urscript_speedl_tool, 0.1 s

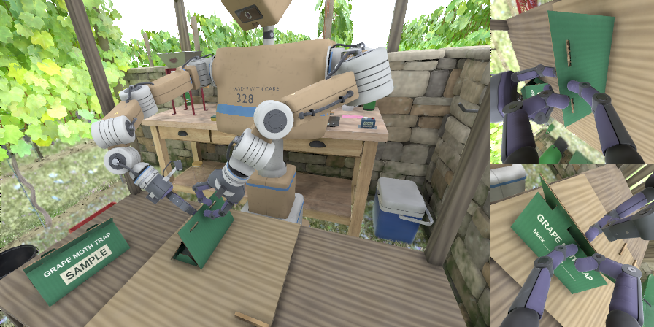R -155 381 488, 71 69 -12, 33 -48 -81, 0, tips 0 1 146, 0 11 108. L -122 362 476, -54 81 23, 74 59 -32, 0, tips 0 0 146, 0 -11 108. Base. Camera 469, -3 43 90, 100 6 0

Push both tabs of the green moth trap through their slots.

speedl(in_tool([-0.004, -0.011, -0.011, 0.00, 0.00, 0.00]), a=5) # right
rq_move(255) # right
set_thumb([0.000, 0.000, 0.000]) # right
set_index([0.000, 0.000, 0.000]) # right
speedl(in_tool([0.001, -0.011, 0.021, 0.00, 0.00, 0.00]), a=5) # left
rq_move(255) # left
set_thumb([0.000, 0.000, 0.000]) # left
set_index([0.000, 0.000, 0.000]) # left
set_base([0.000, 0.000, 0.00])
